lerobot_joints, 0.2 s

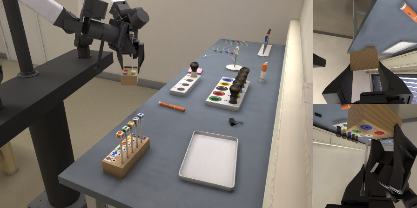R joints 34 6 123 -19 75 -4, 438 6 991, 61 72 -33, -76 65 2, 4. L joints 26 15 114 12 56 -35, 414 41 904, 21 -73 -65, 96 28 -1, 60. Camera 754 -863 1246, -22 86 -46, 97 25 0
{"right_j1.pos": 34.1, "right_j2.pos": 5.9, "right_j3.pos": 123.4, "right_j4.pos": -19.4, "right_j5.pos": 74.9, "right_j6.pos": -4.4, "right_grip.pos": 6, "left_j1.pos": 26.4, "left_j2.pos": 15.4, "left_j3.pos": 113.8, "left_j4.pos": 12.3, "left_j5.pos": 55.9, "left_j6.pos": -34.7, "left_grip.pos": 80}

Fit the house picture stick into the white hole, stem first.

{"right_j1.pos": 34.6, "right_j2.pos": 7.0, "right_j3.pos": 122.6, "right_j4.pos": -19.8, "right_j5.pos": 75.4, "right_j6.pos": -4.1, "right_grip.pos": 1, "left_j1.pos": 26.4, "left_j2.pos": 15.4, "left_j3.pos": 113.8, "left_j4.pos": 12.3, "left_j5.pos": 55.9, "left_j6.pos": -34.7, "left_grip.pos": 66}
